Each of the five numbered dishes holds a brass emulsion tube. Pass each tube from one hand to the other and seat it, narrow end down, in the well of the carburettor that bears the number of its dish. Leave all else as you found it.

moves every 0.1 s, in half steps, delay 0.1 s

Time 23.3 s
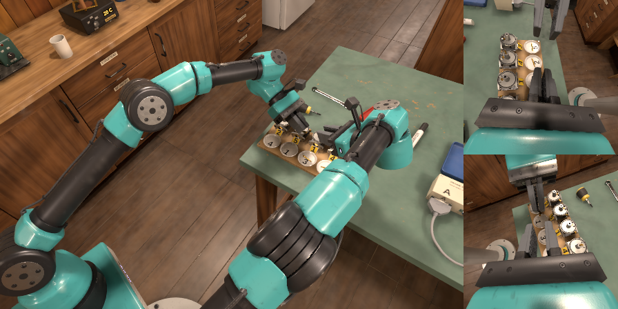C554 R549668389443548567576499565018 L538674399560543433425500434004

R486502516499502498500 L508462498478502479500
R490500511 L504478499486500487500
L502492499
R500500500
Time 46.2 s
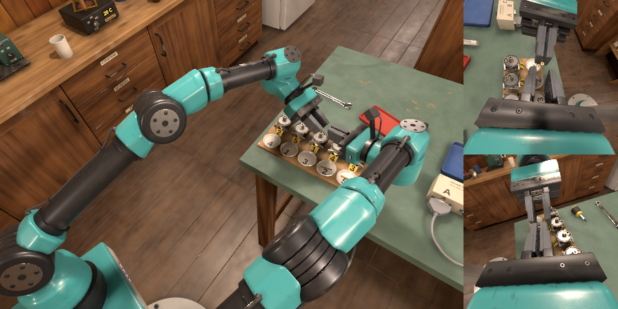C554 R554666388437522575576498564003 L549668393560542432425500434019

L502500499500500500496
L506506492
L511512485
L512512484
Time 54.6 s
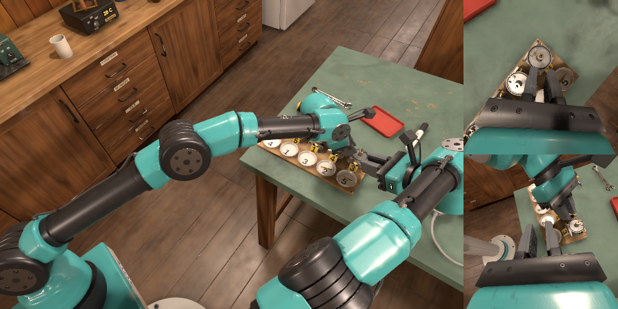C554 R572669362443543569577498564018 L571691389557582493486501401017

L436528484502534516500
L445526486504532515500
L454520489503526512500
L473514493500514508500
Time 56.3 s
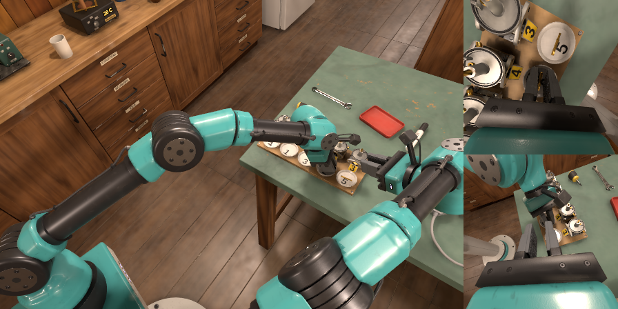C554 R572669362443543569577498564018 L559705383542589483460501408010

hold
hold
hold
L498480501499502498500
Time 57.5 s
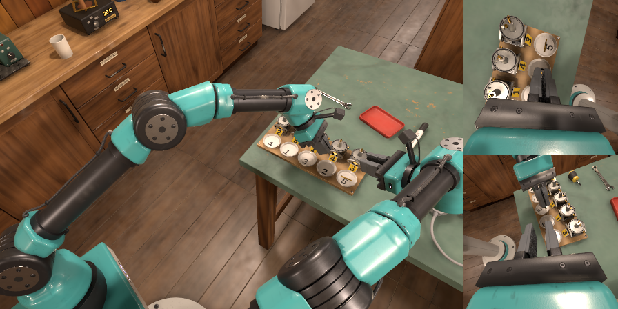C554 R571669363442543569577498564018 L553687388557572461446497416004

R446502562 L475460521478518473500
R440500570 L473458522478518473500
R438500570 L472458520479516475500
R438500570 L473456522478516473500
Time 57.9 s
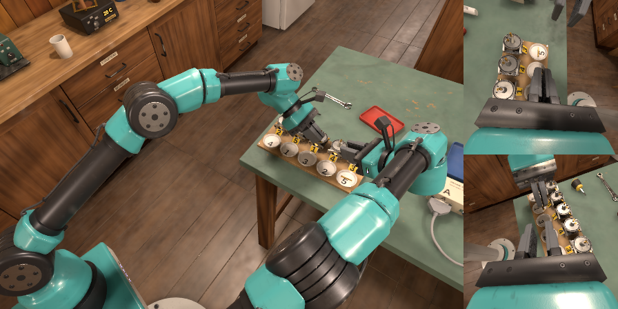C554 R561669376442543569576498564018 L547678392564553444436497423004

R441500567 L475458521478518473500
R453500551 L476462521479516476500
R468502535502500499500 L478468518482512480500
R484500519 L486480510490508486500
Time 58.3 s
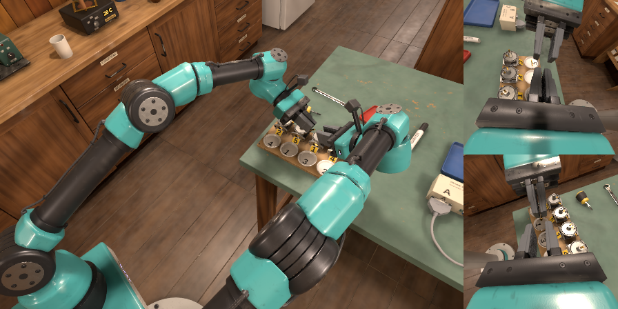C554 R548669390442543569576498564018 L541669397564531430427500432004

hold
hold
hold
R494504508500502500496
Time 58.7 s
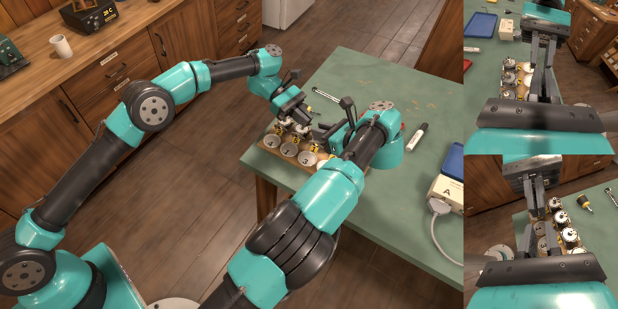C554 R546669392443543570576498564018 L540666398564524427424501435004

R486508516498502501500
R484510519
R489508513
hold
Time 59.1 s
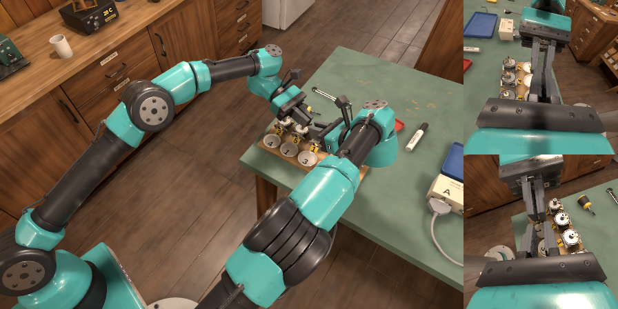C554 R544670395443543570577498564014 L540666398564524427424501435004

hold
R500500500500500500486
hold
hold
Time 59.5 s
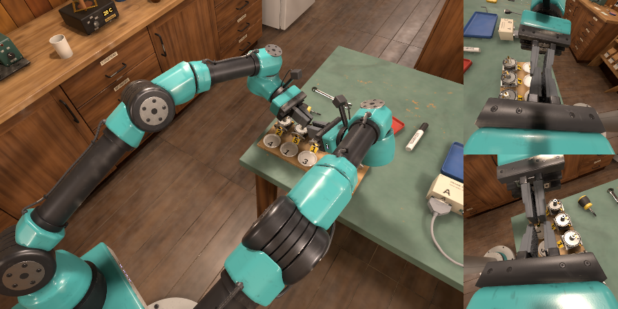C554 R543671395443543570577498564010 L540666398564524427424501435004

hold
hold
hold
L500500500500500500514
hold
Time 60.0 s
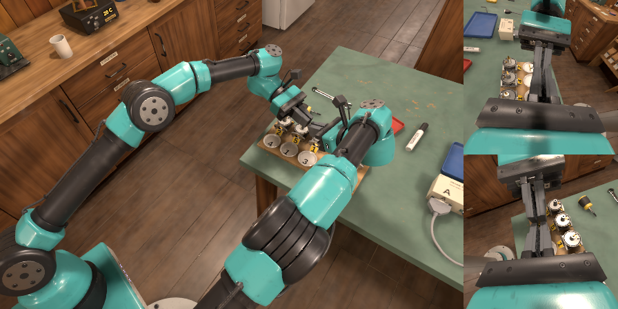C554 R543671395443543570577498564004 L540666398564524427424501435004

hold
hold
R505498497498500499500 L494498508
R512492489495504497500 L484494519
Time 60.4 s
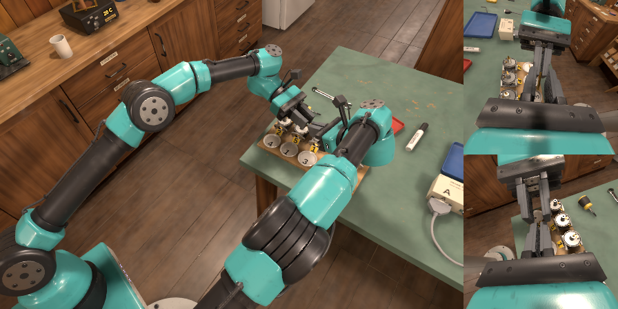C554 R543671395443543570577498564004 L540666398564524427424501435018

R508496498490510494500 L470494537502500501500
R495508522481516492500 L455498557506500507500
R480520542475520492500 L444502572509500510500
R477522547474522488500 L441504575511500510500
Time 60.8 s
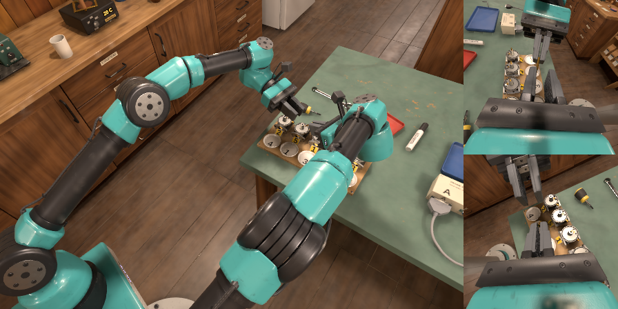C554 R543671397451552570582501557004 L532666408563529428424501435018

R479522545474522488500 L441508573513500509500
R477522545474524488500 L441508575513500511500
R479522545474524488500 L443508575513500511500
R479520545474522488500 L444508572513500511500
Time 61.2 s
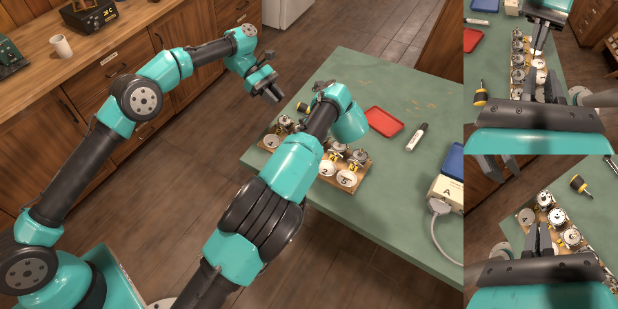C554 R539676407468568565591504541004 L519667424560540431424501435018

R479522545474522488500 L452508562511500510500
R479522545474524488500 L463506547508500508500
R479520545474524488500 L478504528505500505500
R477520545474522488500
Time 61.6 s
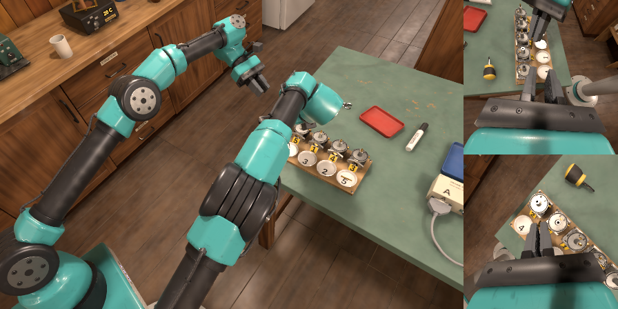C554 R534680417484582555597503525004 L509668436557549434424501435018

R478520543475522490500 L499500502
R483516538479520491500 L500500500
R488512526485514491500
R495506512493506496500
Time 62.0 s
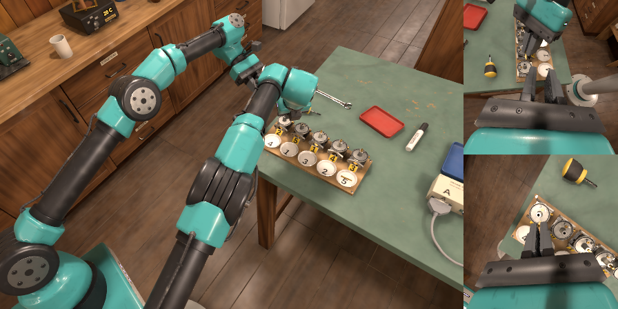C554 R530683425497591542600499509004 L508668437557549434424501435018

hold
hold
hold
R499506504501500502500
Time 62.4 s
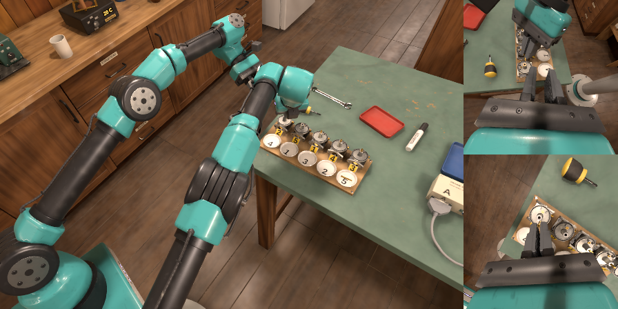C554 R529684426499591541600498508004 L508668437557549434424501435018

R498510509
R498514507
R499512502
R500512500
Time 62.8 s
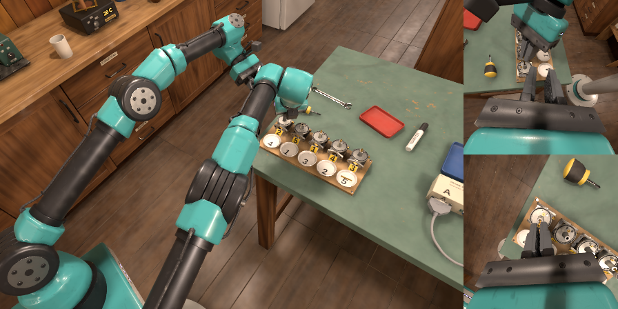C554 R529686427498591541600499508004 L508668436557549434424501435018

R500512500
hold
hold
hold
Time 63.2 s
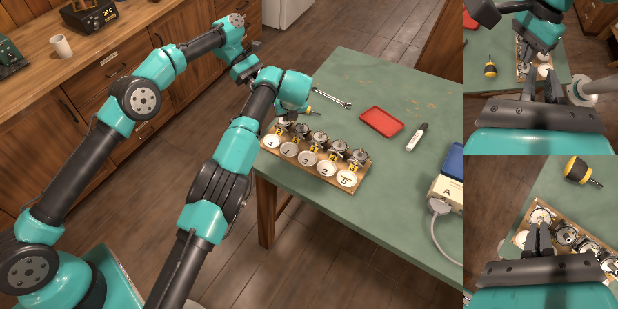C554 R529688427498591541600499508004 L508668436557549434424501435018

R500506500
R500514500
R502520499
R502522499
R502522499
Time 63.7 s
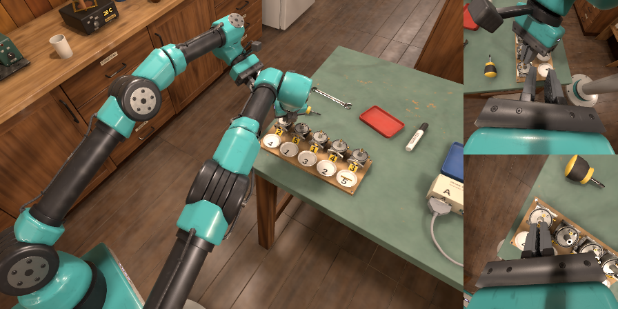C554 R529690427498591541600499508004 L508668436557549434424501435018

R502520499
hold
hold
R502504499500500500512
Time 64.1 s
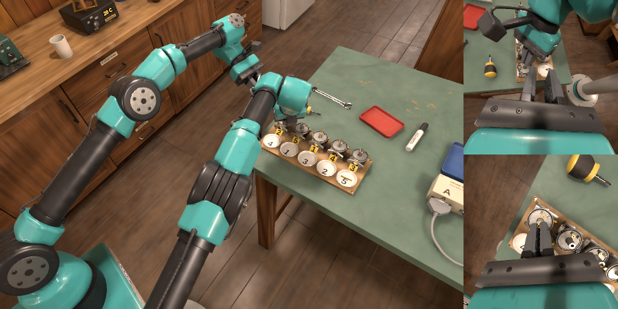C554 R529693428497591541600499508004 L508668436557549434424501435018

hold
hold
hold
R500496500
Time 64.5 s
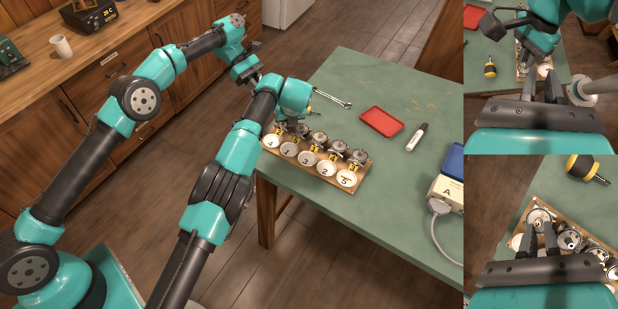C554 R529694427497591541600499508016 L509668436557549434424501435018

R502482491
R507470480500498500500 L501500498
R526474458502486501500 L514500484
R545490436503474503512 L528500466
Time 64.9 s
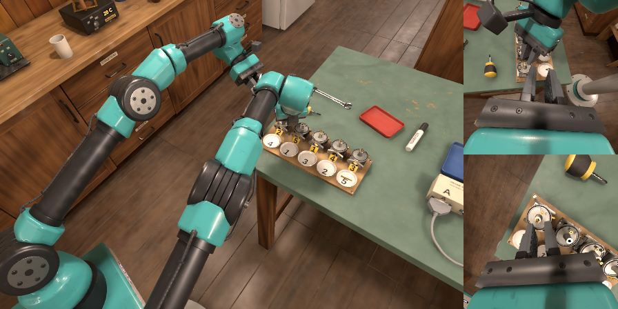C554 R530690425497591541600499509016 L509668436557549434424501435018

R559500425503468503500 L547498444
R561504424505464503500 L562498428
R563506424505464503500 L568502420501500502500
R562508422503464503500 L569500418
